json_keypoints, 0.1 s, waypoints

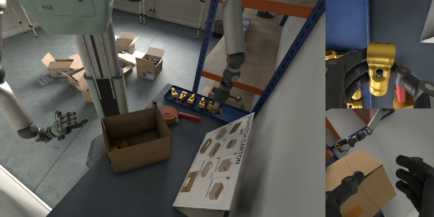R 268 -49 146, -4 89 46, 43 -40 81, 50, tips 0 -34 145, 23 33 146, 0 33 147, -23 33 147. L 171 647 101, 0 -7 -100, 82 -57 4, 26, tips 0 22 144, 23 -18 147, 0 -21 146, -23 -21 147. Base. Camera 809 291 776, -69 7 -72, 6 100 4
{"right": {"points": [272.3, -155.1, 91.4, 252.8, -34.5, 118.2, 283.1, -62.5, 174.7], "thumb": [0.0, -34.2, 144.7], "index": [23.0, 33.5, 146.4], "middle": [0.0, 33.4, 146.7], "ring": [-23.0, 33.4, 146.5]}, "left": {"points": [171.5, 656.0, 221.1, 189.9, 634.1, 102.3, 152.3, 660.2, 100.5], "thumb": [0.0, 22.4, 144.2], "index": [23.0, -18.0, 147.0], "middle": [0.0, -21.1, 146.3], "ring": [-23.0, -20.6, 146.6]}, "base": [0.0, 0.0, 0.000]}

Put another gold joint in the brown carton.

{"right": {"points": [272.1, -155.4, 91.4, 252.3, -34.6, 117.4, 283.2, -63.1, 175.2], "thumb": [0.0, -34.6, 144.8], "index": [23.0, 33.9, 146.4], "middle": [0.0, 34.0, 146.6], "ring": [-23.0, 33.0, 146.5]}, "left": {"points": [197.3, 607.0, 250.0, 209.7, 587.8, 131.2, 183.6, 606.0, 129.8], "thumb": [0.0, 1.8, 135.9], "index": [23.0, -5.1, 142.0], "middle": [0.0, -9.2, 142.3], "ring": [-23.0, -8.6, 142.6]}, "base": [0.2, 0.0, -0.001]}
